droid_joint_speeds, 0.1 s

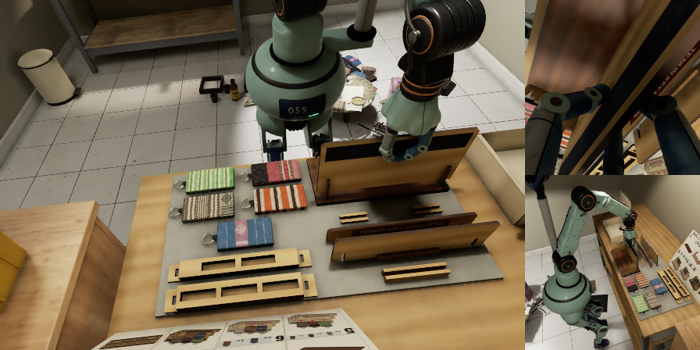R joints -15 20 107 -2 47 17, 437 119 145, -2 0 -100, 100 -2 -2, 0, tips 0 -11 146, 5 5 145, -5 5 145. Torso joints 285. Base. Camera 845 -143 612, -65 -1 -76, 9 99 -8

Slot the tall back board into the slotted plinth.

[0.00, 0.08, 0.04, 0.00, -0.11, 0.00, 0.78, 0.000, 0.000, 0.000, 0.000, 0.000, 0.000, 0.000, 0.000, 0.000, 0.000, 0.000, 0.000, 0.00]
